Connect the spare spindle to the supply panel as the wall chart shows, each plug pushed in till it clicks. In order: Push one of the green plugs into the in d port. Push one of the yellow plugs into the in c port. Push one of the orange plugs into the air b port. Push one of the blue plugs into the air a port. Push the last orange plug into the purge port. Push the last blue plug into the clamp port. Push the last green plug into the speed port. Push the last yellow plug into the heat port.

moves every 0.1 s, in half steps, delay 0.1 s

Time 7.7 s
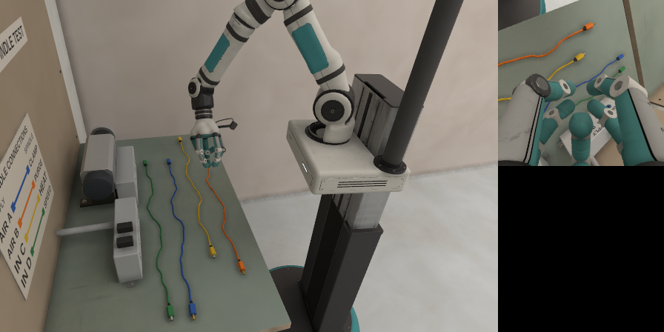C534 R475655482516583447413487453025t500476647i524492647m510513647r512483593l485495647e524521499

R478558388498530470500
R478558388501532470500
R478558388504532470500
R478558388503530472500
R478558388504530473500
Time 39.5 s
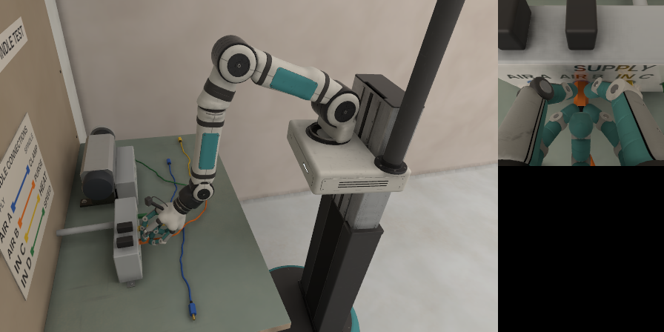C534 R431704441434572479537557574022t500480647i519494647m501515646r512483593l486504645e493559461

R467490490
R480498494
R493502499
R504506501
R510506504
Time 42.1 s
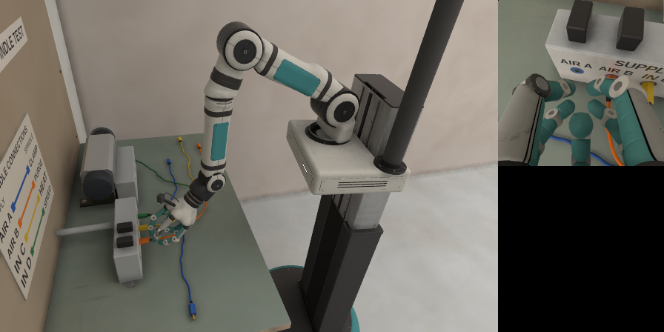C534 R444695432441570460516559579025t500476647i523493647m510513647r512483593l485495646e497551462

R559500429497436497500
R556508429497436497500
R555512430497436500500
R552516433499434501500
R551522435501434501500
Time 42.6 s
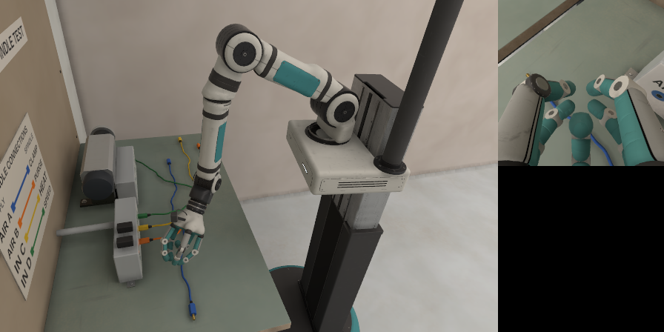C534 R460696412473570434472560575025t500476647i523493647m510513647r512483593l485495646e497552461

R546528436503438503500
R544532442501440504500
R537538452501450504500
R527540465503462503500
R517534480501480501500
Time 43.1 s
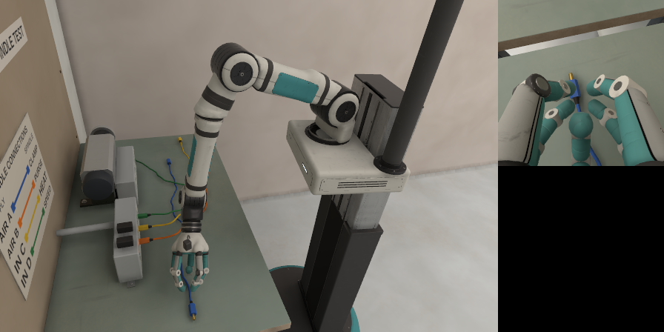C534 R471705396506571430436556552025t500476647i523493647m510513647r512483593l485495646e495562453

R507524493500492500500
R504512499
R503504500
hold
hold
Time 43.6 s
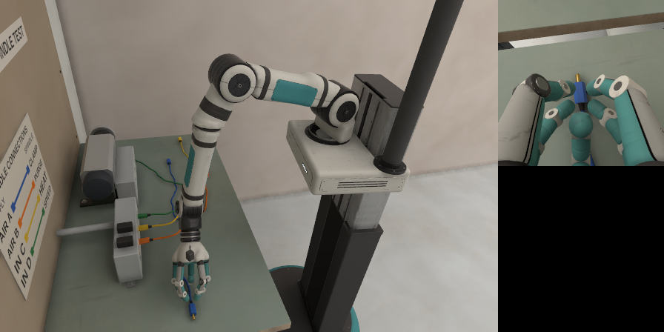C534 R473710394511572431433556548025t500476647i523493647m510513647r512483593l485495646e494568450

R501506501
R500516500
R500526500
R501530501
R501524501
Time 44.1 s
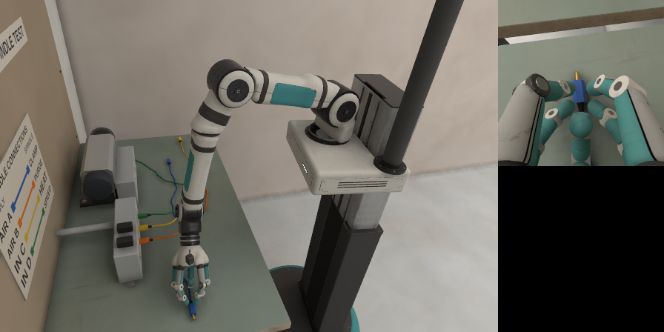C534 R473715394511572431433556548025t500476647i523493647m510513647r512483593l485495646e493571450

R501514501
R500504503
hold
hold
hold
Rt500504500i496501500m493490495l511503495
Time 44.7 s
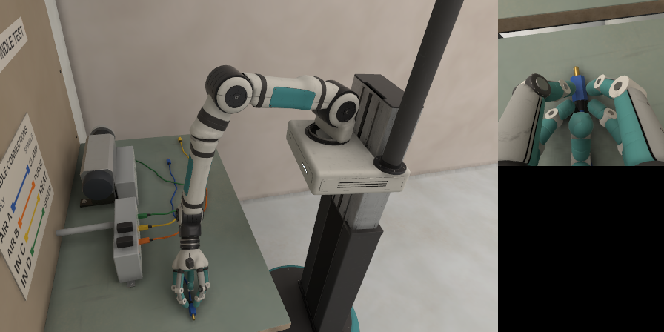C534 R473718394511572431433556548025t500476647i523493647m510513647r512483593l485495646e492575450

hold
Rm493490495l511503495
Rm492490493l511504494
Rm491490492l511505493
Rm491491492l511506492
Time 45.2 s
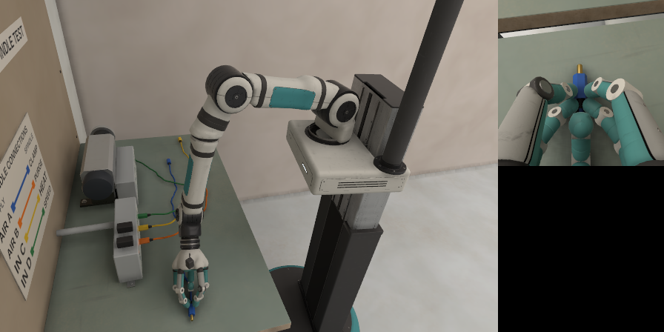C534 R473718394511572431433556548018t500479647i519494647m507507644r512483593l491495645e492575450

Rm491492492l511507492
hold
Rm492493493
hold
hold
R501486501500502500500
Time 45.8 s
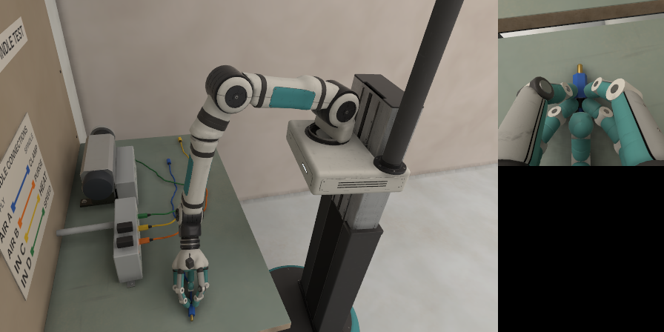C534 R473718394511572431433556548018t500479647i519494647m507506644r512483593l491495645e492575450

R501472504500504500500
R499448513500512500500
R496434524499522499500
R492436534497536494500
R489450542497550492500
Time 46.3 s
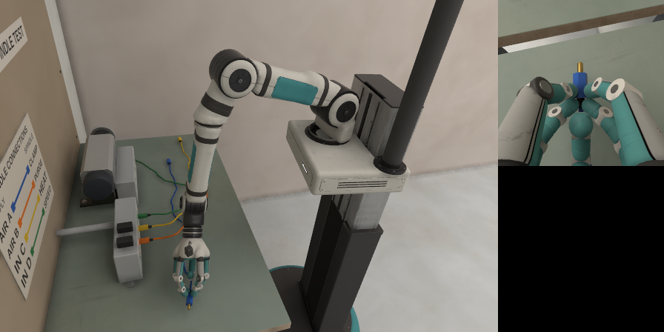C534 R471707397503571430440557556017t500479647i519494647m506506643r512483593l492495644e494565452

R486464548497556492500
R486474548500556494500
R483482548501556496500
R482488550504556496500
R480494551506556497500
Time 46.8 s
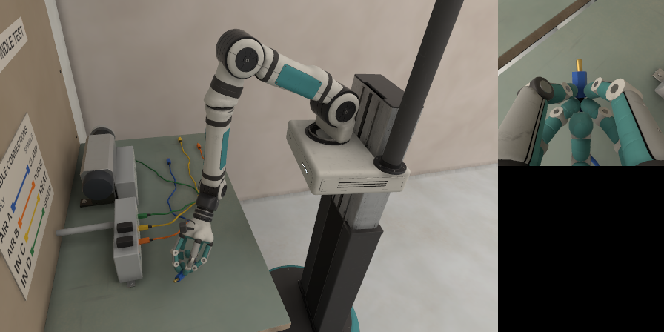C534 R466699409472572436478560577017t500480647i519494647m506505643r512483593l493496643e498554456

R478496551506556500500
R475500551507556501500
R471504550507554501500
R466510545507552504500
R459516541507550507500
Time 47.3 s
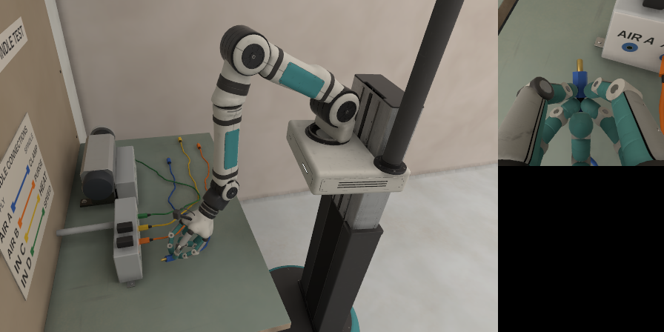C534 R458700423447575461519556581017t500480647i519494647m506505643r512483593l493496643e501551453

R452520528504542507500
R451520516503530506500
R460516506500516506500
R475510500
R489504500500502503500
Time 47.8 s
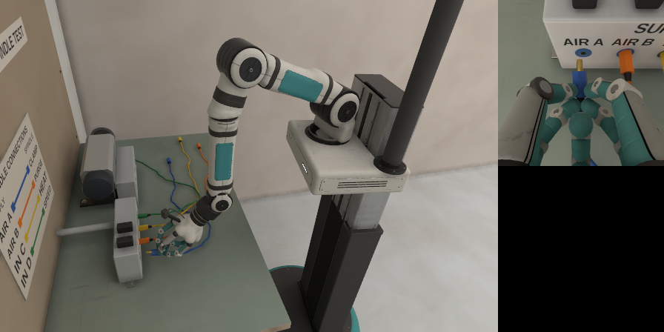C534 R446705429435573479538556574017t500480647i519494647m506505643r512483593l493496643e499557448

hold
hold
hold
R499496501501500493500
R496496501504502484500
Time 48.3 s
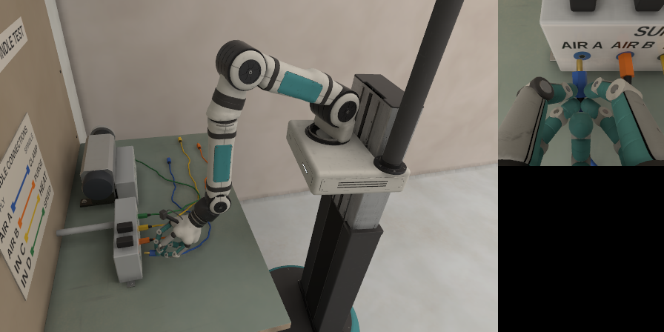C534 R446705429434573480538555574017t500480647i519494647m506505643r512483593l493496643e499559448

R494494500507502482500
R497494500507502482500
R496494501506502480500
R494494503506502480500
R496496501507502482500
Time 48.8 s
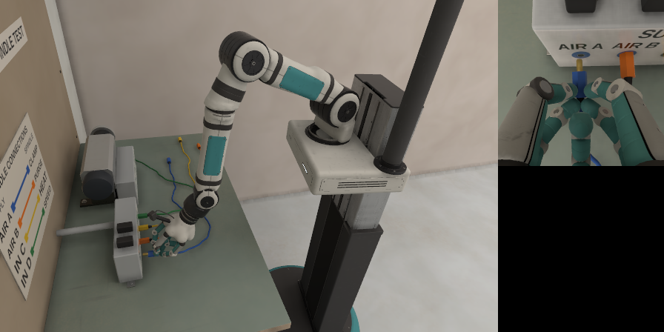C534 R444705429447584485548544576017t500480647i519494647m506505643r512483593l493496643e501554450

R494494500506502483500
R494496500503500489500
R493496499
R493498499
R490496499
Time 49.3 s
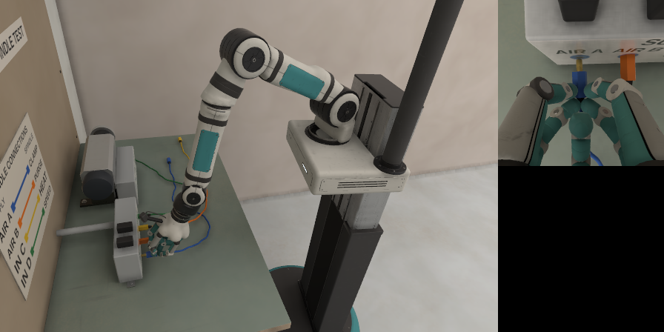C534 R442704428456589488553536577017t500480647i519494647m506505643r512483593l493496643e501552451

R492498500
R490496499
hold
hold
R494496500
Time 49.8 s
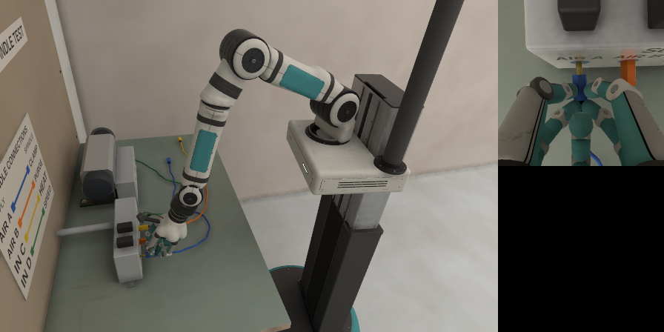C534 R441704428457589488553536577018t500480647i519494647m505508644r512483593l492499643e501553451

hold
hold
R499494501
R503494503
R510496504499502501500
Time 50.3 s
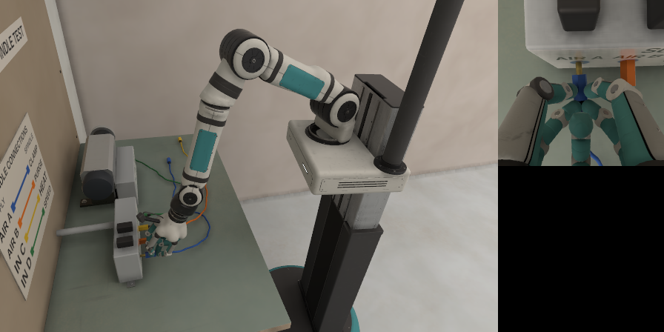C534 R441704428457589488553536577018t500480647i519494647m505508644r512483593l492499643e501553451

R514496506
R514498506
R511498506
hold
hold
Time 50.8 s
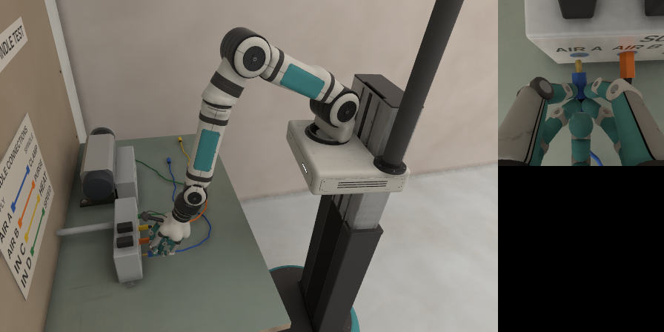C534 R444704429456589488553536576017t500480647i519494647m506506643r512483593l493497643e501552451

hold
R500498503503502497500
R499498501503504494500
R499498499501506493500
R500498500501506493500
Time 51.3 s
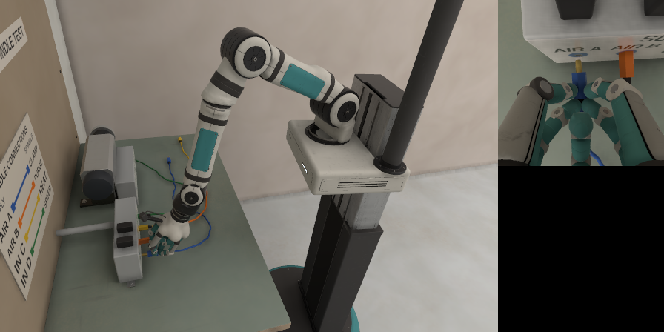C534 R443704428458590490556534576017t500480647i519494647m506506643r512483593l493497643e501552451

R497500500
R493498499
R492498500
R492496500
R492498500
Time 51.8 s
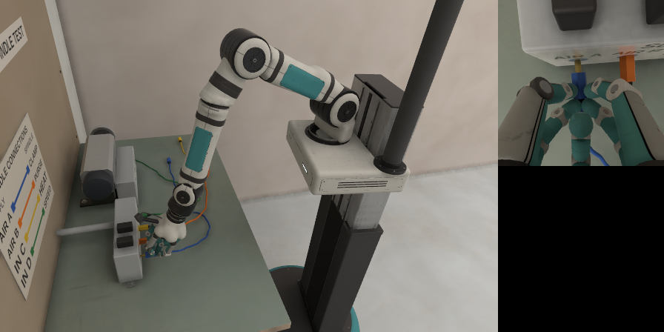C534 R442704428460591492558532575017t500480647i519494647m506506643r512483593l493497643e501552450

R490496499
hold
hold
hold
R494498503499500507500
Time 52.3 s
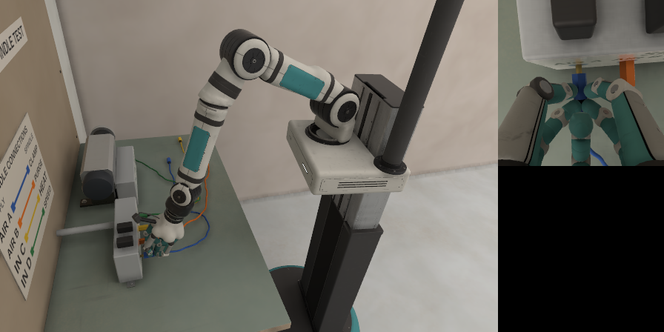C534 R440704427461592492558532575017t500480647i519494647m505507644r512483593l493499643e501553451

R490498501496498516500
R489496497493496518500
R484494493492494523500
R483494494490494530500
R479492493489494534500
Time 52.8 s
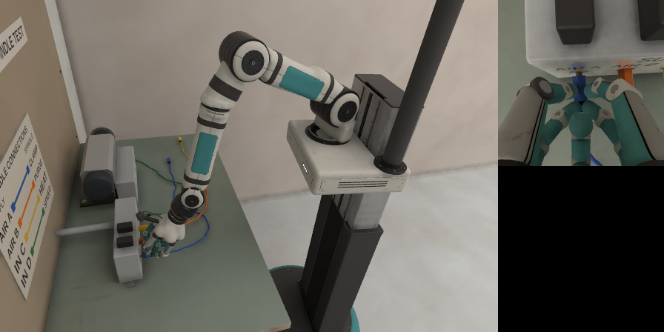C534 R438704427449585487551542575019t500480647i519494647m504510644r512483593l491501643e500554450

R473492490487492535500m496488493l512498494
R466490489489492534500m498487493
R466492489493496521500m497487493l513498493
R459488487
hold
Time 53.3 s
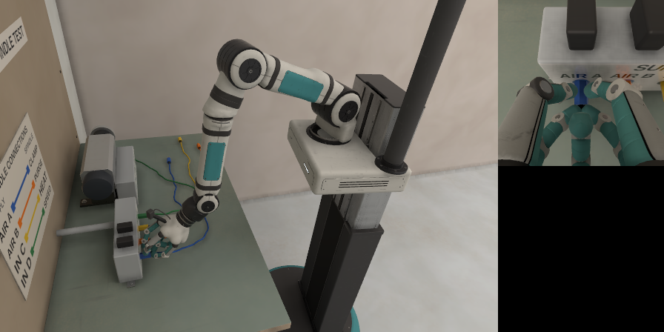C534 R436703426434572479538556574022t500480647i519494647m499515644r512483593l487506644e498559450

R467494490
R480500494
R493506499
R504508501
R507508501
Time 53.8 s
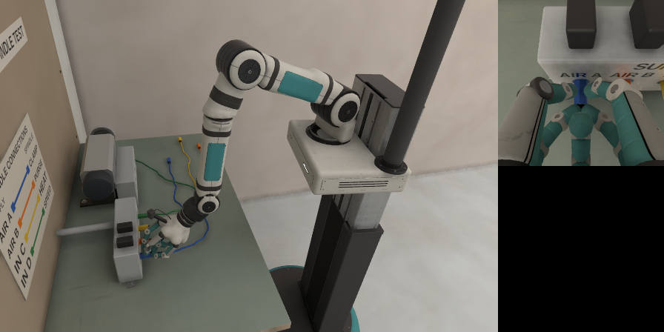C534 R437703426433571479537557574020t500480647i519494647m501512644r512483593l488503644e498559449

R504504501m496489494l512501494
Rm494492494l510504494
Rl508505494
Rm492493494
Rt500496500i504499500m504505500l494498500
hold
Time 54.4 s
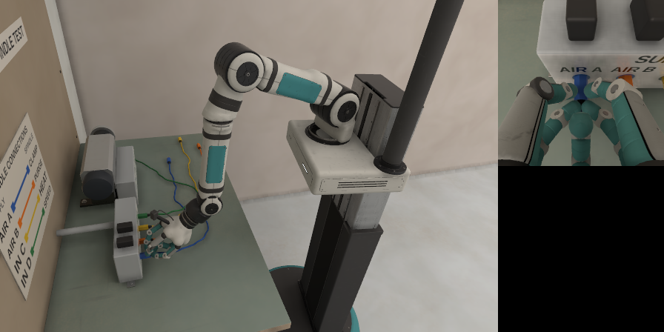C534 R438704427432570479536558573018t500479647i519494647m504508644r512483593l491499643e498560449

Rm505505500l494497500
R501498501m505505500l492497501
Rm503503502l496497503
Rm501500503l499498503
Rm499498502l502500502
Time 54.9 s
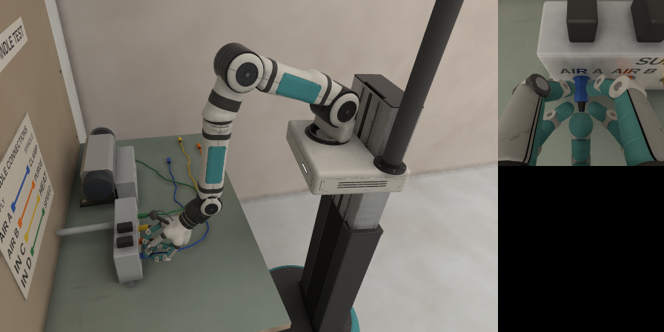C534 R438704426432570478536558573026t500476647i523492647m510515644r512483593l482495645e498560449

Rm499498502l502500501
Rm500499501
hold
hold
R506486503
R510472504
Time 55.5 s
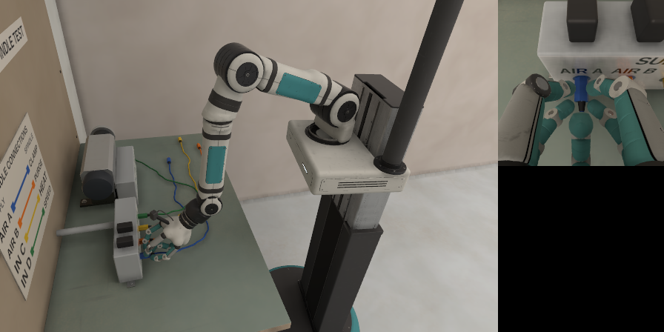C534 R438704426432570478536558573025t500476647i523492647m510513647r512483593l484495646e498560449

R520452508
R533438513
R545432517
R554438520
R558446521
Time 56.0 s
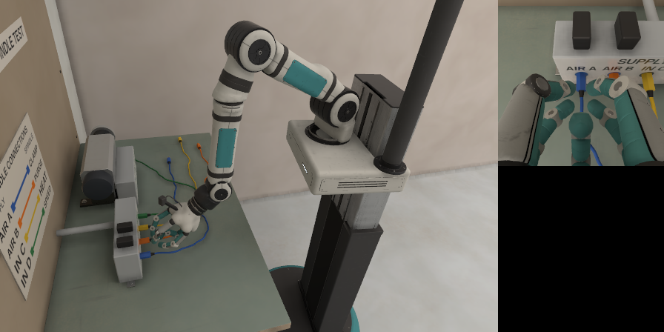C534 R446690429431570478536558573025t500476647i523492647m510513647r512483593l484495646e504548451

R555456521
R542470517
R527484510
R514492506
hold
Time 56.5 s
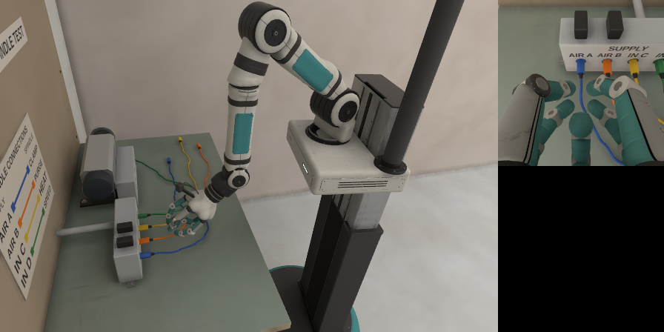C534 R457682433432570478536558573025t500476647i523492647m510513647r512483593l484495646e511538453

hold
hold
B500498500
B502491500
B503480500
B505469500
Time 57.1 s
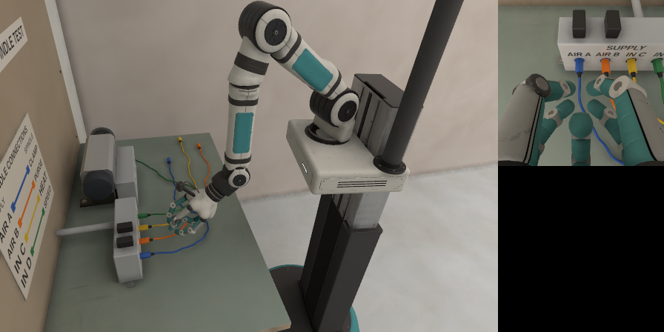C534 R456682434431570479536558573025t500476647i523492647m510513647r512483593l484495646e511537454

B507459500
B508451500
B509444500
B510438500
B511434501
